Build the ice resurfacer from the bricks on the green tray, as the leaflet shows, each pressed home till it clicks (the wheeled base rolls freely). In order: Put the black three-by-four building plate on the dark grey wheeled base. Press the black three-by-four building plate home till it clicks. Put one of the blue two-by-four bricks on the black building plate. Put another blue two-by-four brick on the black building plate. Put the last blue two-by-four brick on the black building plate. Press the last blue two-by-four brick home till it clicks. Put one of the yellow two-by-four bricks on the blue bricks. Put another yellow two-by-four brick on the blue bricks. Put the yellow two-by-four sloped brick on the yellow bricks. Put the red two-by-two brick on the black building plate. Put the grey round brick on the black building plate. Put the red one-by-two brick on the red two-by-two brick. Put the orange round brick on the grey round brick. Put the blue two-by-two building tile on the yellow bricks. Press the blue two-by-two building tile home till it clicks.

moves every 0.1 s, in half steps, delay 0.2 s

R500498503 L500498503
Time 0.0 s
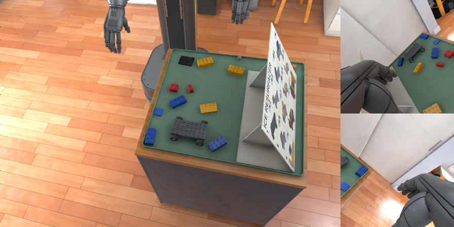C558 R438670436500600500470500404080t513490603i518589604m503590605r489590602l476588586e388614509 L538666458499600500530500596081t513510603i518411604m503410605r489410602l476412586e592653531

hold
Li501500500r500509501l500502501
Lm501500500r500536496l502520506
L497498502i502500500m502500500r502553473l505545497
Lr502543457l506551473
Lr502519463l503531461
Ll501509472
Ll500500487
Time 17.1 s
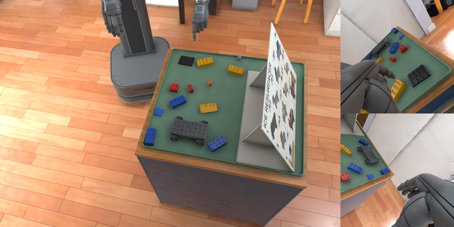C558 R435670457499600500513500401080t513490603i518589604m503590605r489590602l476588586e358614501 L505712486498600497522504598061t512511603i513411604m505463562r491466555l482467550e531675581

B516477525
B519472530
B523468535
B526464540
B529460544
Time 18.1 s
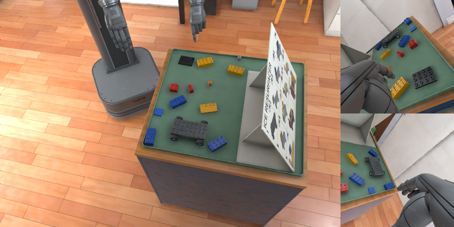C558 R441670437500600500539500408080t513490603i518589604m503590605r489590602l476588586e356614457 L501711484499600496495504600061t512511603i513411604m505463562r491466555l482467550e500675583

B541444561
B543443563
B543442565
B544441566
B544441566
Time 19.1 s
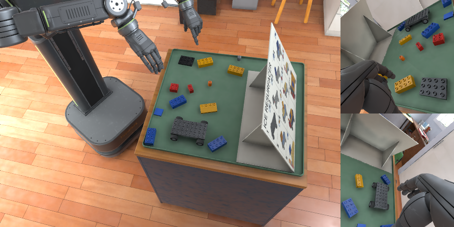C558 R466670409500600500577500437080t513490603i518589604m503590605r489590602l476588586e382614387 L497711478501600496450504586061t512511603i513411604m505463562r491466555l482467550e451675565

B538448558
B536450555
B535453552
R497498500 B532456549
B529459545
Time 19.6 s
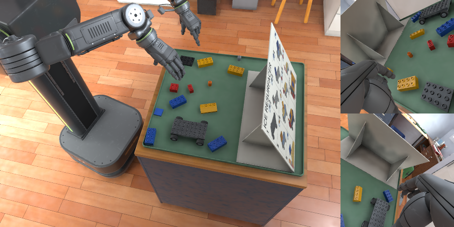C558 R481670400500600500589500455080t513490603i518589604m503590605r489590602l476588586e404613361 L497711475502600497432504573061t512511603i513411604m505463562r491466555l482467550e432675550

B526462541
B524467536
B521471531
B517475526
B513480522
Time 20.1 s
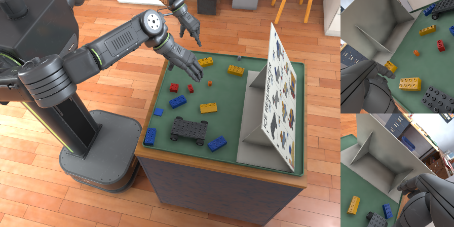C558 R493670397500600500595500470080t513490603i518589604m503590605r489590602l476588586e422613346 L497711473502600497421504561061t512511603i513411604m505463562r491466555l482467550e422674538

B510485517
B507490511
B504495505
hold
hold
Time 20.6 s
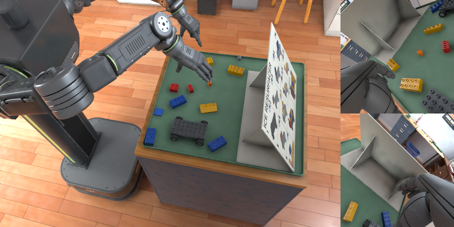C558 R498670396500600500597500476080t513490603i518589604m503590605r489590602l476588586e429613342 L497711472503600497417504556061t512511603i513411604m505463562r491466555l482467550e419674533

hold
hold
hold
L491496492500516500500t500497501i500508501
L483496488500532500500t501492501i500510498
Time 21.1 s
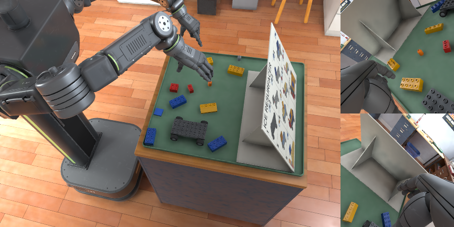C558 R498670396500600500597500476080t513490603i518589604m503590605r489590602l476588586e429613342 L497711472503600497417504556061t512511603i513411604m505463562r491466555l482467550e419675533

L478500485500544500500t501490497i500509496
L478506485501548502500t500493498i500505495
L479512483501550502500t500495495
L483516485501550502500t500496500i500503500
L484520487502550499500t500493500i500507499m500500498r500500498l501500499
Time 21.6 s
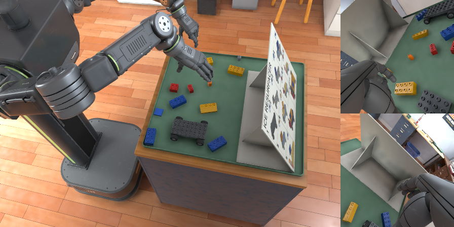C558 R498670396500600500597500476080t513490603i518589604m503590605r489590602l476588586e429613342 L494712470501600497433503574044t513500602i513424600m505463562r491466555l482467550e419674532

L487524490502550499500t500499498i500499500m500501500r500500501l501500500
L488524491502550499500t500498498i500501500r501500500
L491526492500550500500t500495499i500504500m500500498r500500498l500500499
L492526493501550502500t500502498i500498499m500499500r500500501l500500501
L493526495501550502500r500500501e531510478
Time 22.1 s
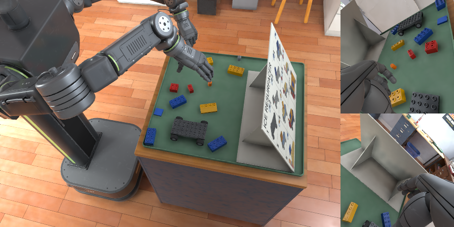C558 R498670396500600500597500476080t513490603i518589604m503590605r489590602l476588586e429613342 L492716468501600498462502592037t513495600i513427600m505464562r492466555l482467549e422678529

L493528495503550500500m500500502e534498481
L495528497502550499500e535492483
L495526497502550499500e536490482
L496526498502550499500e539490479
L496526498502550499500e541488478
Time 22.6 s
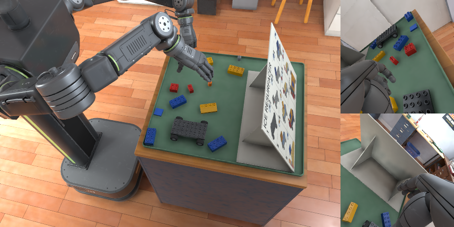C558 R498670396500600500597500476080t513490603i518589604m503590605r489590602l476588586e429613342 L491722467500600499496501600041t513497598i513424599m505463563r492466555l482467550e428679525

L499526498502548499500t499500500e540490476
L497528500500538500500e537490479
L497526500500526500500e525496483
L497520500e514498489
hold
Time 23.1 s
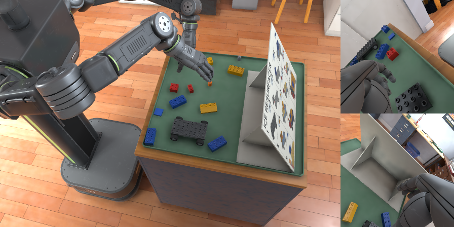C558 R498670396500600500597500476080t513490603i518589604m503590605r489590602l476588586e429613342 L491728467500600500527500596041t513497598i513424599m505463563r492466555l482467550e435677522

L499502498502502499500
hold
hold
L496498498
hold
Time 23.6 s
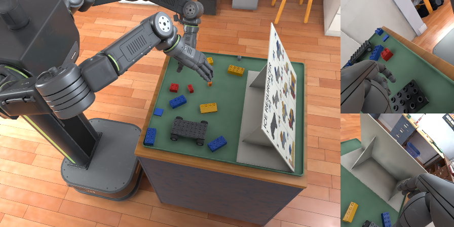C558 R498670396500600500597500476080t513490603i518589604m503590605r489590602l476588586e429613342 L491730467500600500531500595041t512497598i513424599m505463563r492466555l482467550e435676521

hold
hold
L500502500
L500508500
L500512500e506500495
L498512501e508498497
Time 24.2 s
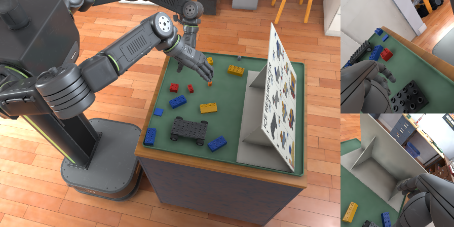C558 R498670396500600500597500476080t513490603i518589604m503590605r489590602l476588586e429613342 L491731467500600500531500595041t512497598i513424599m505463563r492466555l482467550e435677521

L498512501e510494497
L497512500e506496498
L497510500500500500500e508496497
L499508498e508494497
L497508500e506494498
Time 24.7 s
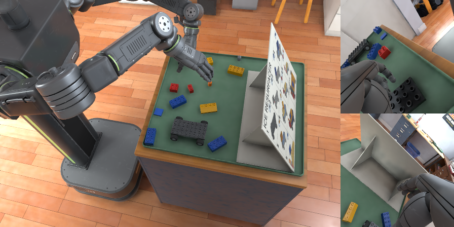C558 R498670396500600500597500476080t513490603i518589604m503590605r489590602l476588586e429613342 L491734467500600500531500595041t512497598i513424599m505463563r492466555l482467550e436676521

L497508500
L497508500
L499508498
L498508497
L497498500
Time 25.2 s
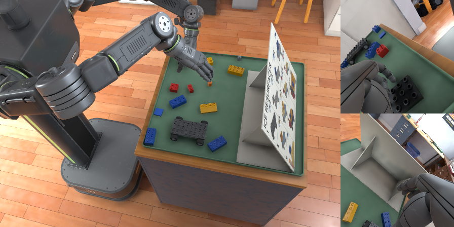C558 R498670396500600500597500476080t513490603i518589604m503590605r489590602l476588586e429613342 L491736467500600500531500595041t512497598i513424599m505463563r492466555l482467550e437675521

L497498500
hold
hold
Lt500501501
Li499499501
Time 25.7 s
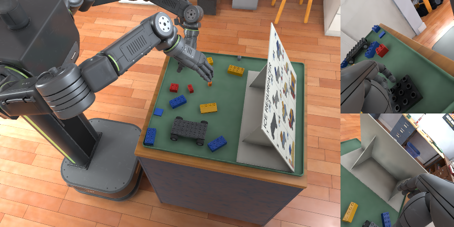C558 R498670396500600500597500476080t513490603i518589604m503590605r489590602l476588586e429613342 L491736467500600500531500595041t512497598i513424599m505463563r492466555l482467550e437675521

Lt501500499i500501499
L499500498t500496494i500505494
L499502498t500495494
L498504497t500496495i500504495
L498506497t500496497i500505497
Lt501494498
Li500504500
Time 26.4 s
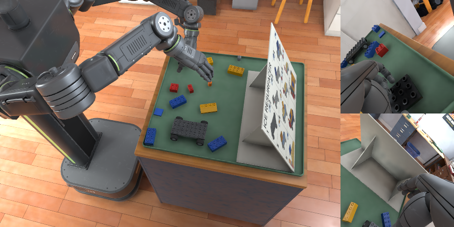C558 R498670396500600500597500476080t513490603i518589604m503590605r489590602l476588586e429613342 L491736467500600500531500595033t513492592i513430592m505463563r492466555l482467550e437675521

L497500500i500505500
Li500501500
L497494500t500496499i501503499m500500498r500500499l500500499
L497484500t500495499i501504499m500500497r500500497l500500498
L499476498i501505499e505484503
L499470498t500495499i500506498m500500497l501500498e505478506
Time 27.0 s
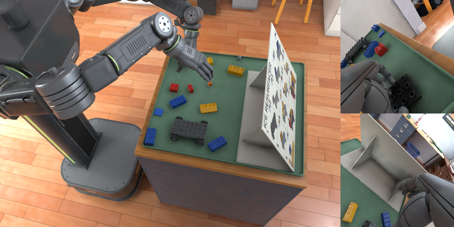C558 R498670396500600500597500476080t513490603i518589604m503590605r489590602l476588586e429613342 L491737467500600500531500595027t513488591i513433591m505463562r492466555l482467550e437675521

L497466500r500500498l501500498e505476506
L497460500m500500497r500500498
L497460500
L499466498m500500497r500500498l500500498
L498476497
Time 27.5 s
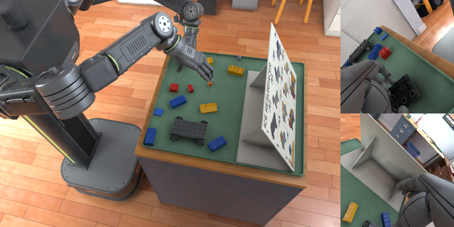C558 R498670396500600500597500476080t513490603i518589604m503590605r489590602l476588586e429613341 L491730467500600500531500595027t513487591i513433591m505463557r492466551l483467547e437671522

hold
Lm500500498r500499498l500499498
hold
L497496500
Lm500499499r499499499l500499499
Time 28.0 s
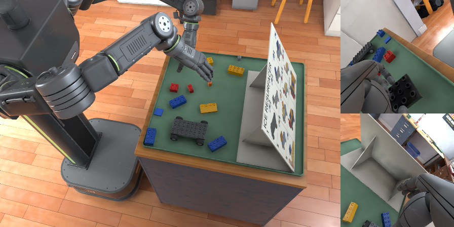C558 R498670396500600500597500476080t513490603i518589604m503590605r489590602l476588586e429613342 L491727467500600500531500595027t513487591i513433591m505463554r492466549l482466544e437670523

hold
hold
L496490475500488500500e503494500
L493484452500474500500e504490502
L488478430501462502500e500494503
L486476417500456503500e503494500
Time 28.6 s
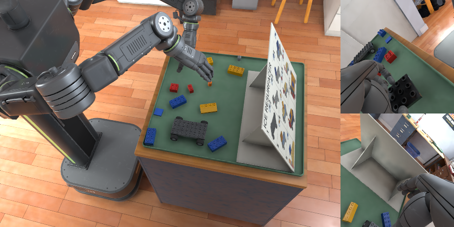C558 R498670396500600500597500476080t513490603i518589604m503590605r489590602l476588586e429613341 L491726464500600500526500597027t513487591i513433591m505462553r491464547l482465543e437669523

L485478410498452501500e505500496
L485480407498450501500
L485482407498450501500
L484482406498450501500
L486484404498450501500
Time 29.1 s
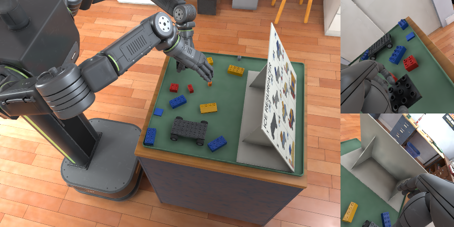C558 R498670396500600500597500476080t513490603i518589604m503590605r489590602l476588586e429613342 L488722448498600501494499600027t513487591i513433591m505462553r491464547l482465543e438669522

L486486404497450500500
L486488404497448500500
L484488406497448500500
L486490404497448500500
L486492404498450501500
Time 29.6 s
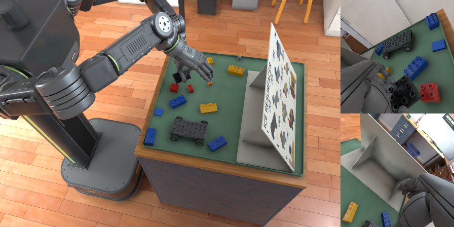C558 R498670396500600500597500476080t513490603i518589604m503590605r489590602l476588586e429613342 L485720429498600500460499592027t513487591i513433591m505462553r491464547l482465543e443672516

L484494403497450500500
L486496404497448500500
L484496406497448500500
L484498406497448500500e533536400
L484500406497448500500e537520395
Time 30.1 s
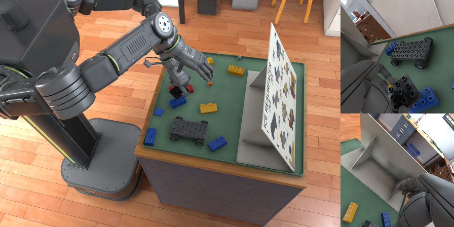C558 R498670396500600500597500476080t513490603i518589604m503590605r489590602l476588586e429613342 L482719410497600498431500573027t513487591i513433591m505462553r491464547l482465543e450680501

L483502404497450500500e540502392
L484506406497450500500e539490388
L484512406497450500500e544464384
L486520414497452500500e545440386
L487526426499456498500e541426394
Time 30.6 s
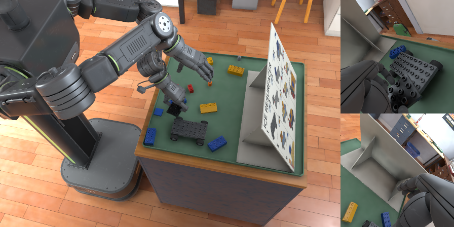C558 R498670396500600500597500476080t513490603i518589604m503590605r489590602l476588586e429613342 L479720391497600495411500545027t513487591i513433591m505462553r491464547l482465543e457681480

L493530452499468498500e528442422
L496528475e514466453
L498520491e507482479
Le503492490
L498504501
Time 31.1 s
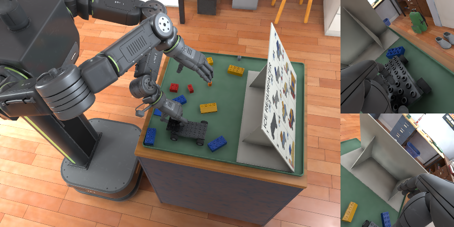C558 R498670395500600500597500476080t513490603i518589604m503590605r489590602l476588586e429613342 L478726381499600494403500526027t513487591i513433591m505462553r491464547l482465543e462671465

hold
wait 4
L500500503
hold
hold
hold
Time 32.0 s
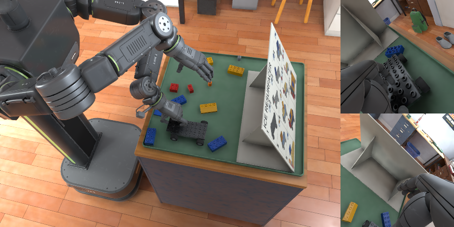C558 R498670396500600500597500476080t513490603i518589604m503590605r489590602l476588586e429613342 L478727381499600494403500526027t513487591i513433591m505462553r491464547l482465543e462671465

hold
L496498498
L495498497498500501500e503490495
L493500495e505484493
L495502497e505482493
L497504500e505482493
L498504501e505482493
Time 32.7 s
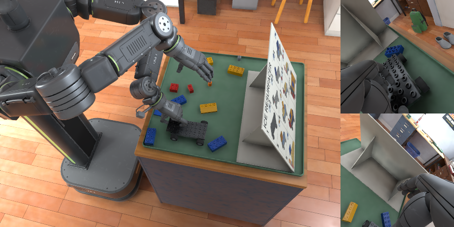C558 R498670396500600500597500476080t513490603i518589604m503590605r489590602l476588586e429613342 L477727381498600493403500526027t513487591i513433591m505462553r491464547l482465543e463669464

L498504504e505482496
L499502506e504482499
Le505480496
L498500501t498495499i501506499r500499499
hold
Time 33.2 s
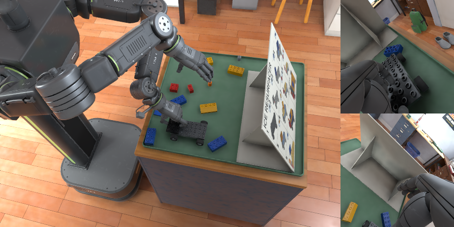C558 R498670395500600500597500476080t513490603i518589604m503590605r489590602l476588586e429613342 L477728381498600493403500526027t514487591i513433591m505462553r491464547l482465543e464665464

hold
hold
hold
L500502500e502490496
L500504500e503482495
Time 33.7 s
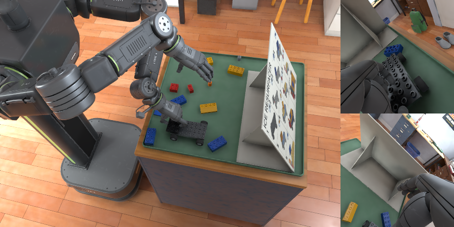C558 R498670395500600500597500476080t513490603i518589604m503590605r489590602l476588586e429613342 L477728381498600493403500526027t513487591i513433591m505462553r491464547l482465543e464664463

L498502501e504478492
L498498501e504478492
L498496501e504476492
L498492501e503478495
Le502482493
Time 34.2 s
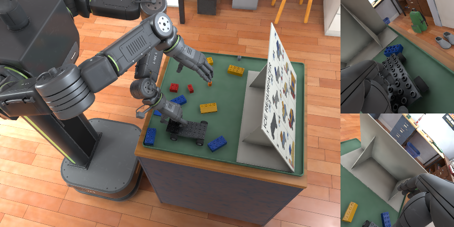C558 R498670395500600500597500476080t513490603i518589604m503590605r489590602l476588586e429613342 L477728381498600493403500525027t513487591i513433591m505462553r491464547l482465543e465660462

hold
hold
hold
Lt501495499
hold
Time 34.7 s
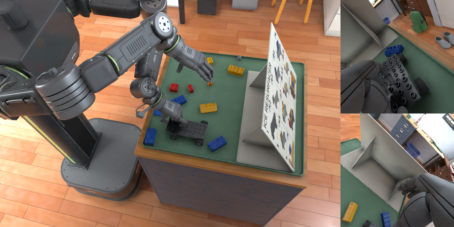C558 R498670396500600500597500476080t513490603i518589604m503590605r489590602l476588586e429613342 L477727381498600493403500526027t512487591i513433591m505462553r491464547l482465543e465658461

hold
hold
hold
L498502501
L498504501
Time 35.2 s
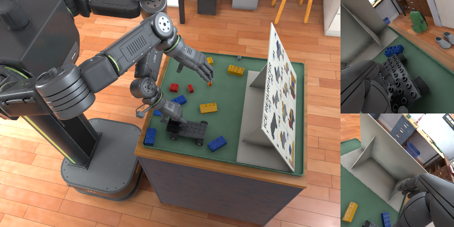C558 R498670396500600500597500476080t513490603i518589604m503590605r489590602l476588586e429613342 L477727381498600493403500526027t513487591i513433591m505462553r491464547l482465543e465658461

Lt500496499i500505499
Lt500499500i500502500
Lt500501500i500499500
Li500498500
Lt500502500
